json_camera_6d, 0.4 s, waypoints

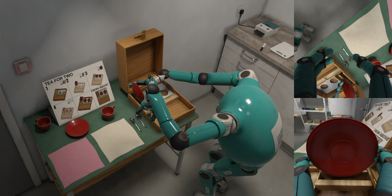R -65 -35 1902, -79 56 -25, -60 -64 48, 126, tips 0 -83 141, 12 81 142, -12 79 143. L -7 115 1638, -15 66 74, -99 -14 -8, 45, tips 0 31 146, 12 -30 147, -12 -30 147. Base. Camera 1446, 5 -71 -70
{"right": {"position": [-0.065, -0.035, 1.902], "rotation": [-0.114, -0.531, -0.839, -0.601, -0.636, 0.484], "gripper": 0.126, "thumb": [0.000, -0.083, 0.141], "index": [0.012, 0.081, 0.142], "middle": [-0.012, 0.079, 0.143]}, "left": {"position": [-0.007, 0.115, 1.638], "rotation": [-0.053, 0.740, -0.670, -0.987, -0.141, -0.078], "gripper": 0.045, "thumb": [0.000, 0.031, 0.146], "index": [0.012, -0.030, 0.147], "middle": [-0.012, -0.030, 0.147]}, "base": [0.000, 0.000, 0.000]}

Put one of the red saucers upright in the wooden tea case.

{"right": {"position": [-0.060, -0.027, 1.920], "rotation": [-0.056, -0.568, -0.821, -0.595, -0.641, 0.485], "gripper": 0.126, "thumb": [0.000, -0.068, 0.147], "index": [0.012, 0.075, 0.145], "middle": [-0.012, 0.061, 0.149]}, "left": {"position": [-0.007, 0.115, 1.638], "rotation": [-0.053, 0.740, -0.671, -0.987, -0.142, -0.078], "gripper": 0.045, "thumb": [0.000, 0.032, 0.146], "index": [0.012, -0.030, 0.147], "middle": [-0.012, -0.030, 0.147]}, "base": [0.000, 0.000, -0.001]}
